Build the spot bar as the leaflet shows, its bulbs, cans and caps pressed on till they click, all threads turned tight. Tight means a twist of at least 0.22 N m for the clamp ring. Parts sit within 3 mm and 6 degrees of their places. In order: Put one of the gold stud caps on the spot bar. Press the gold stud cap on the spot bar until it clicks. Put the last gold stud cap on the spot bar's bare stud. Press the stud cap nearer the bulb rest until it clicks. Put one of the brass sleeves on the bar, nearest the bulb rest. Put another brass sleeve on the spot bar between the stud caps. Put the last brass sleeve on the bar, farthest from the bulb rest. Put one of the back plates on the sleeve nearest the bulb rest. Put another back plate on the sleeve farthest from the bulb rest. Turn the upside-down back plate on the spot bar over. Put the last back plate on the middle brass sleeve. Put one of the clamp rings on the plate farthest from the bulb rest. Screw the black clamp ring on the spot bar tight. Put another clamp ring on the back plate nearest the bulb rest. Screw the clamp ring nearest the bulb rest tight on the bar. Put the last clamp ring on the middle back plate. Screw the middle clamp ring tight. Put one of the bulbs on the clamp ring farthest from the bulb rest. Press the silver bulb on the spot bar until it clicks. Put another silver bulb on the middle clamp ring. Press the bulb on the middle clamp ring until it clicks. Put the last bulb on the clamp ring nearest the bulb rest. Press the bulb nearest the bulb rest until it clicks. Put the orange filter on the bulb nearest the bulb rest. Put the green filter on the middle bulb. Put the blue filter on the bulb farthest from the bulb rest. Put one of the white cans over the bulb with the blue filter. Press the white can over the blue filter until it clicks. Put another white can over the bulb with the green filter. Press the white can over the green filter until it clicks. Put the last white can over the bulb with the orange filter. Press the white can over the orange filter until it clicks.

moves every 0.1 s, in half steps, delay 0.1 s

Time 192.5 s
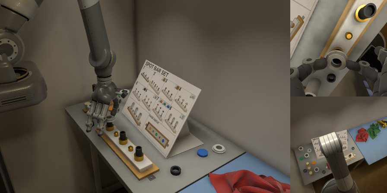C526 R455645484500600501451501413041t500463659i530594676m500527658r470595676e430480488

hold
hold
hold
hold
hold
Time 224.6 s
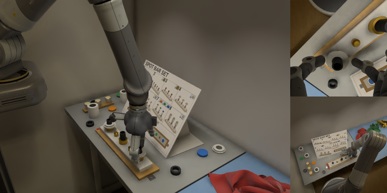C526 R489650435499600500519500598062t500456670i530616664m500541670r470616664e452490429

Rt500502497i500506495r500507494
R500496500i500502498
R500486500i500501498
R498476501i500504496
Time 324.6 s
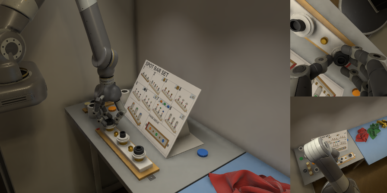C526 R457645485500600500405500532043t500472675i530517676m500538679r470519675e423486504

Rt500495500i500510501m500496499r500509501
Ri500502501m500494500
Rr500503501
hold
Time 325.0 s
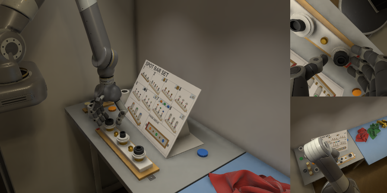C526 R457645485500600500405500532054t500462676i530538678m500539678r470535677e423486504

Ri500499500m500499500
hold
R500496500
R496486499500504500500
R492474500500500500500
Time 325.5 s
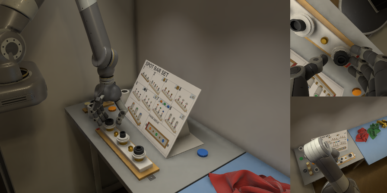C526 R457645485500600500405500532052t500462676i530537678m500537678r470537678e422485504

R490470507500484500500
R489472514498466501500t500501500m500499500r500499500
R488478524498440501500t500504499i500498499m500497499r500497499
R485484535500418500500t500501500i500499500m500499500r500499500
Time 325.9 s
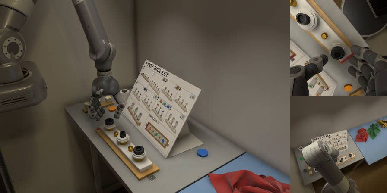C526 R455638487500600500401500514052t500462676i530537678m500537678r470536678e416480502

R483490540500404500500
R481496541500396500500
R481498543500396500500
R483500540500398500500
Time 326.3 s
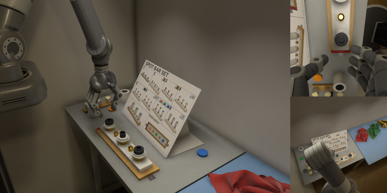C526 R451637496500600500418500442050t500463675i530536678m500536678r470536678e413476498

R483500540501396502500
R485502540501396502500
R485502540500398500500
R485502540500398500500e512498490
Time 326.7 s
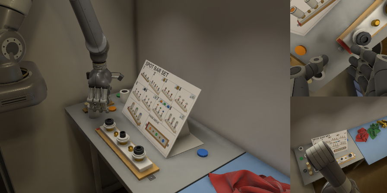C526 R447637505500600500486500401050t500463675i530536678m500536678r470536678e413475496

R483502540501396502500e516500489
R485504540501396502500
R485504540502396499500
R483504540502396499500
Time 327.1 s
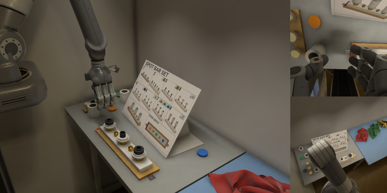C526 R444638514500600499562499422050t500463675i530536678m500536678r470536678e415476495

R485502540500398500500
R485502540501398502500
R484504538501396502500
R486504537500396500500
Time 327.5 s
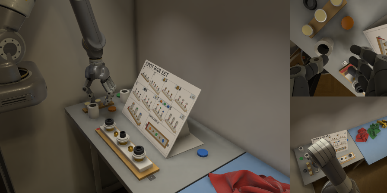C526 R440638523500600500600500491050t500463675i530536678m500536678r470536678e417477496

R484504538500396500500
R485504540500398500500
R485504540500398500500
R485502540501396502500
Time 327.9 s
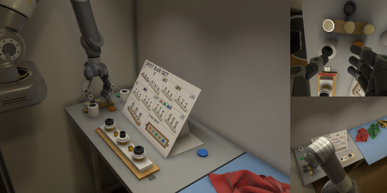C526 R437639532501600500575500566050t500463675i530536678m500536678r470536678e420479497

R484504538501396502500
R486504539500396500500
R484506538500396500500
R484506538500396500500
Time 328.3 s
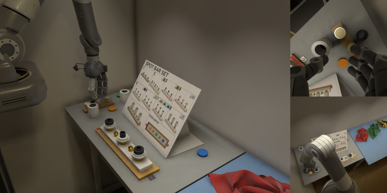C526 R433640541500600500503500600050t500463675i530536678m500536678r470536678e426482497

R485508540500396500500
R483510540501396502500
R482512539501396502500
R484514538502398499500
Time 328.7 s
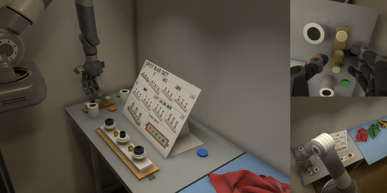C526 R430642550500600499429500571050t500463675i530536678m500536678r470536678e432488498

R482520539502400499500
R480524539500406500500
R482530532500422500500
R486530525500440500500
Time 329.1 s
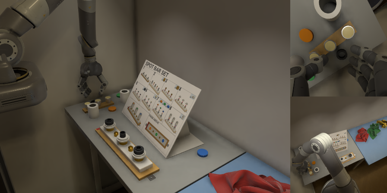C526 R426647558500600499400500505050t500463675i530536678m500536678r470536678e437496502

R490524515502460499500
R495516510502478499500
R497508503500490500500
R498502501500498500500
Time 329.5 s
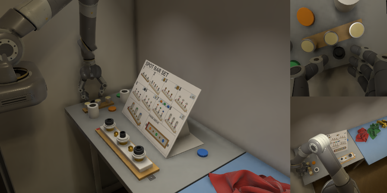C526 R424652562500600500403500477050t500463675i530536678m500536678r470536678e439502506

hold
hold
R500508500
R500516500500502500500
R498528501
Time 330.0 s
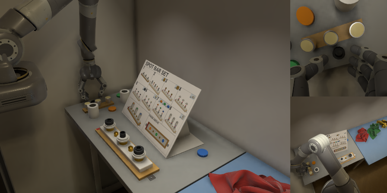C526 R424653562500600500403500477050t500463675i530536678m500536678r470536678e439503507

R500536500500504500500e506526515
R500530500
R500520500
hold
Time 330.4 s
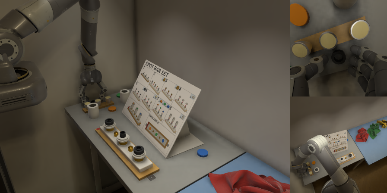C526 R424659562500600500402500480050t500463675i530536678m500536678r470536678e440508510

hold
hold
Rt500503501i500496500m500495500r500496500
Rt500511501i500488500m500488500r500488500
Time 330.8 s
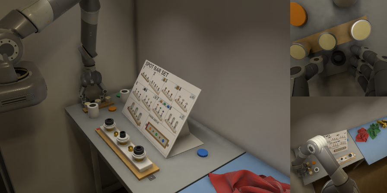C526 R424660562500600500402500480050t500463675i530536678m500536678r470536678e440509511

Rt500501500i500499500m500499500r500499500
Rt500505499i500498499m500498499r500497499
Rt500508498i500496499m500496499r500496499
Rt500511498i500493499m500493499r500493499
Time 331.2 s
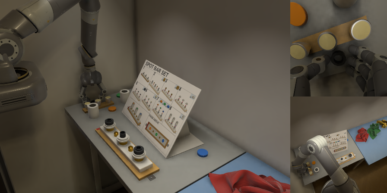C526 R424660562500600500402500480039t500468676i530531678m500530678r470530678e440509511

Rt500509498
Rm500493498
Ri500497500m500491498r500497500
Rm500490498
hold
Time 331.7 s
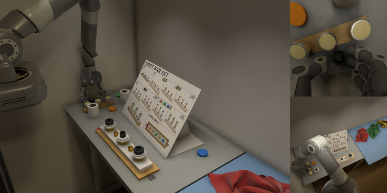C526 R424660562500600500402500480034t500473675i530523677m500530678r470523677e440508510

Rt500507498
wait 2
R500488500
R500472500
R501446498
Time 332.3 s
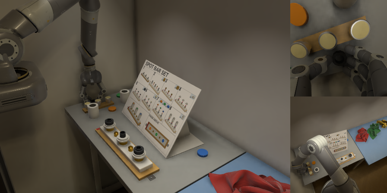C526 R424659562500600500402500480034t500473675i530522677m500530679r470522677e440508510

R504424491500502500500
R514412475500504500500
R522414454500504500500
R536430429500506500500
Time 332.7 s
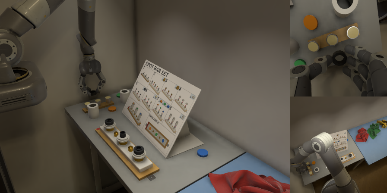C526 R425642558500600500402501481034t500473675i530522677m500530679r470522677e439496501

R546452408498508501500
R551476396499510502500
R554492393499510502500
R554500391498510501500
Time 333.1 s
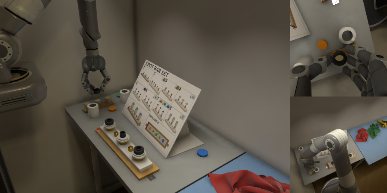C526 R435633537500600500401500488034t500473675i530522677m500530679r470522677e439483483

R554502391500508500500
R553500389500508500500
R553500389498510501500
R554500391498510501500
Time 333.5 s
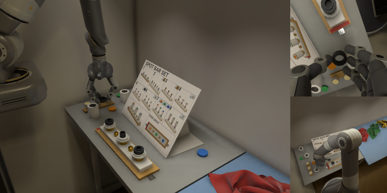C526 R447633513500600501400500494034t500473675i530522677m500530679r470522677e440478466

R554500393498510499500
R554500391498510499500
R552500391500510500500i500499500m500489498r500499500
R554500391500508500500
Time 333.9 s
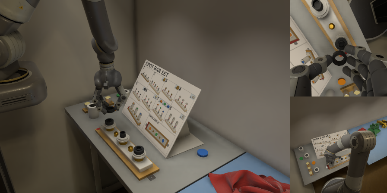C526 R459633488500600500400500502034t500473675i530522677m500530679r470522677e439476450

R552500393498508499500e496504422
R546504406498510499500e499508434
R538510422500508500500e503510453
R528516446500504500500e509512472
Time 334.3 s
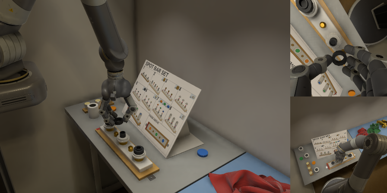C526 R469634466500600500400500509034t500473675i530521677m500530679r470521677e439476433

R518518468498504499500e511512488
R506510486e508506498
R501502498e503500503
R500500500500500500500t500507499m500488497e499498504
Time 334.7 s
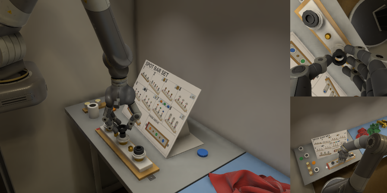C526 R472636460500600500401500511034t500473675i530521677m500530679r470521677e441479428

hold
hold
hold
R502504501497500505500
